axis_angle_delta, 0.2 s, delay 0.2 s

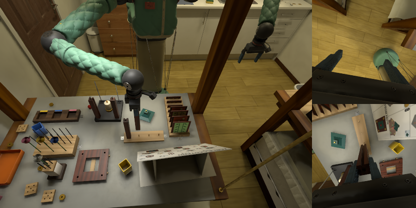R 827 -177 279, 0 0 -100, 100 -6 0, 26. L 478 598 284, 0 0 -100, 0 -100 0, 110. Base. Camera 1317 -161 937, -62 10 -78, 12 99 3

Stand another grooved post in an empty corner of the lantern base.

right position: -1.0 -0.8 9.9; rotation: -0.02 -0.01 -1.00 3.1; gripper: 1.0
left position: 0.0 0.0 0.0
base: 0.0 0.0 0.0
